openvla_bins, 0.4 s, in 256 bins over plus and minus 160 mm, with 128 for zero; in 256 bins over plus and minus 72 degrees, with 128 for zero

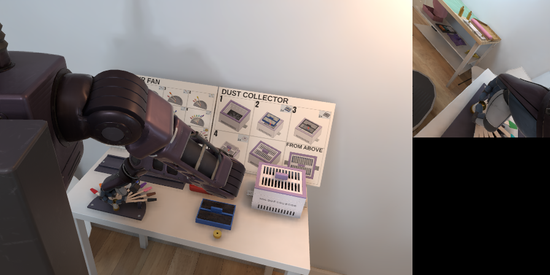R -282 202 925, -6 85 52, -100 -9 3, 3, tips 14 26 90, 15 47 92, 6 37 57, -8 34 51, -17 32 46. Base. Camera 722, 5 -84 -55

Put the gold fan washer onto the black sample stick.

127 129 128 128 128 128 1 128 128 128 128 128 128 128 128 128 128 128 128 128 128 128 128 128 128
